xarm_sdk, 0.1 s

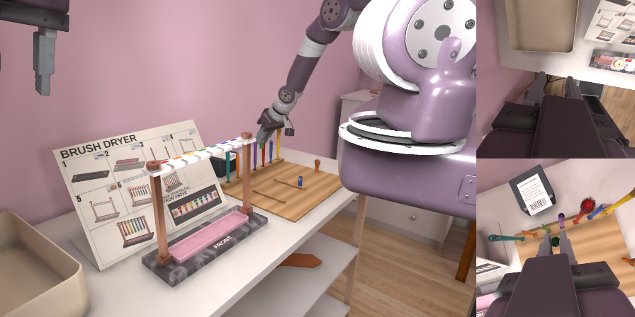R 561 -355 167, 55 -16 -82, -26 -97 1, 19. L 468 410 447, 24 12 -96, -16 -97 -16, 42. Base. Camera 18 573 486, 54 -77 -35, -82 -57 -1
right.set_servo_cartesian([561.5, -354.6, 166.9, 179.4, -35.1, -14.8])
right.set_gripper_position(169)
left.set_servo_cartesian([467.7, 410.0, 447.2, -170.5, -12.3, -11.2])
left.set_gripper_position(381)
base.move(0.0, 0.0, 0.0)

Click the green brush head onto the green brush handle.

right.set_servo_cartesian([600.9, -337.7, 183.8, 179.8, -35.3, -15.0])
right.set_gripper_position(0)
left.set_servo_cartesian([468.4, 410.1, 446.9, -170.6, -12.3, -11.2])
base.move(0.1, 0.0, 0.0)
